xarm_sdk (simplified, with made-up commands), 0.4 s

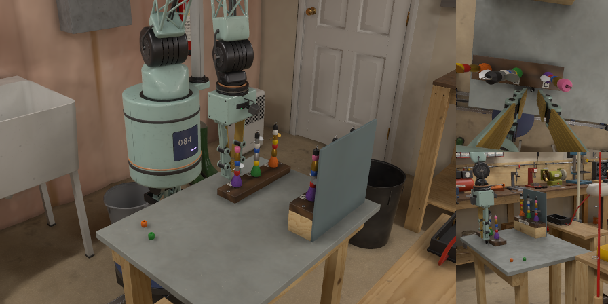R 506 -151 50, 0 0 -100, 0 -100 0, 30. Camera 1332 -1043 682, -62 66 -43, 73 69 1
arm.set_servo_cartesian([506.0, -151.1, 50.0, 179.9, 0.2, -0.1])
arm.set_gripper_position(145)

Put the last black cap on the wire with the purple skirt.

arm.set_servo_cartesian([505.2, -151.1, 25.2, 179.9, 0.1, -0.1])
